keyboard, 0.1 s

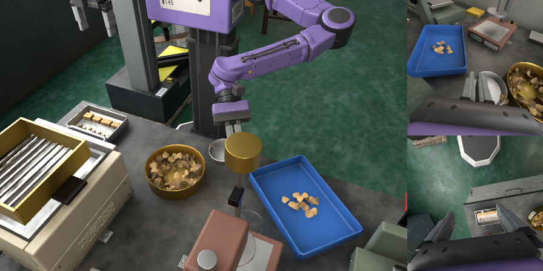R -325 422 893, 0 100 0, 91 0 -42, 94. L 69 600 557, 11 57 -81, -99 5 -10, 8. Camera 668, -2 70 71, 100 3 0

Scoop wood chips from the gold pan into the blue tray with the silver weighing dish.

L> a8 r10 s6 i4 e6 l3 x2
